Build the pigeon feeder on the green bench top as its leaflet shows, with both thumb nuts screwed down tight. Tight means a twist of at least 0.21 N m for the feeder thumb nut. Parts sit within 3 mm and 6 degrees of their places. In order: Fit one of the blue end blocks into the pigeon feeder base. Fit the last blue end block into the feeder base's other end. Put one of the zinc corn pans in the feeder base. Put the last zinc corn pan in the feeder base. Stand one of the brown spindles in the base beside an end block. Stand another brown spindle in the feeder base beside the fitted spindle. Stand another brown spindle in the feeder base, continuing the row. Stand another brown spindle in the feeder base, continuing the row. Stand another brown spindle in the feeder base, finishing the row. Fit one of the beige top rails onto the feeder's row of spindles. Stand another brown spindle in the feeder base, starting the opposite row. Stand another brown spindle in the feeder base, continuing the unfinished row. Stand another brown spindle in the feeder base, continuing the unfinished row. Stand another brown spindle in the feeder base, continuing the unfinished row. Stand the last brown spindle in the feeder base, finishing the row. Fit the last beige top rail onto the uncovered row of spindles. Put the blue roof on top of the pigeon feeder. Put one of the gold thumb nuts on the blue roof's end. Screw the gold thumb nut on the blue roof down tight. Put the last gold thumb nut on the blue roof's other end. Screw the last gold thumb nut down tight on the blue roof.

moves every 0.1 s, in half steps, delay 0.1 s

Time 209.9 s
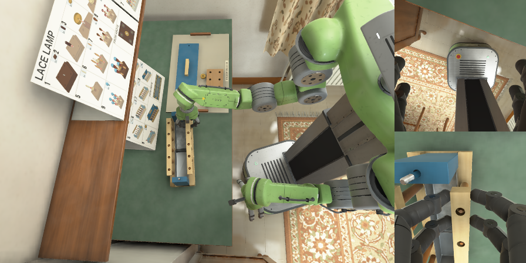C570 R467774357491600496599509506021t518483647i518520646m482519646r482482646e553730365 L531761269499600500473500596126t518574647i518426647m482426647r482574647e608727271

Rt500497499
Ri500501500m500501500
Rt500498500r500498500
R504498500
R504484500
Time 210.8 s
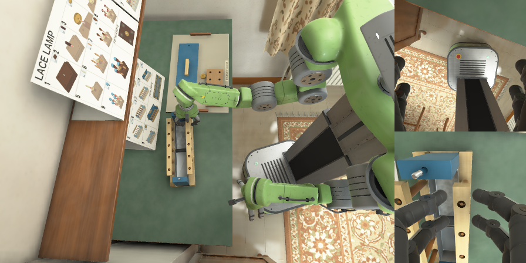C570 R468768358491599495599509506030t518477646i518523647m482523646r482477646e552727365 L531761269499600500473500596126t518574647i518426647m482426647r482574647e608727271

R508480582503504499500
R502504607502504497500
R498520618500504496500
R497532623500504496500
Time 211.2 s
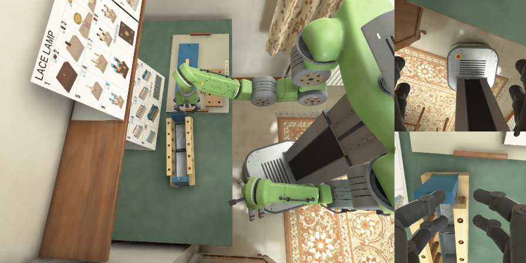C570 R468762373492600497600509504031t518476646i518524647m482524646r482476647e551723369 L531761269499600500473500596126t518574647i518426647m482426647r482574647e608727271

R496536624502506497500e446494542 Le465504500
R495540622504506498500
R495542619504504498500
R495546619504504498500
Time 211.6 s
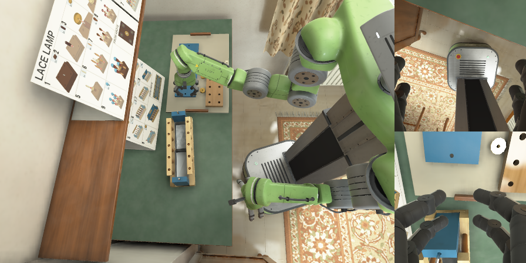C570 R466769398495600497600505501031t518476646i518524647m482524646r482476647e546722377 L531761270499600500473500596126t518574647i518426647m482426647r482574647e608727271

R493544618504504498500
R494546616504504498500
R494544616504504498500
R496544610504504498500
